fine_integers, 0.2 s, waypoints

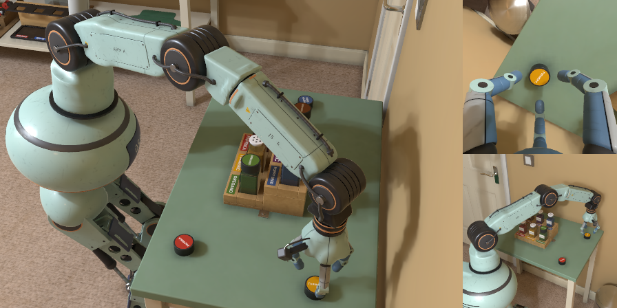R 492 -456 59, -1 1 -100, 7 100 1, 66, tips 0 -41 146, 36 20 147, -36 20 147. Base. Camera 318 -1093 954, 0 74 -67, 100 0 0
49180,-45634,5894,-1060,-31288,-158,6630,0,-4118,14639,3568,2046,14671,-3579,2029,14677,0,0,0

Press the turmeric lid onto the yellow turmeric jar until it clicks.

49180,-45634,4894,-1059,-31349,-72,6034,0,-3618,14639,3068,1846,14671,-3079,1829,14677,24,39,-6
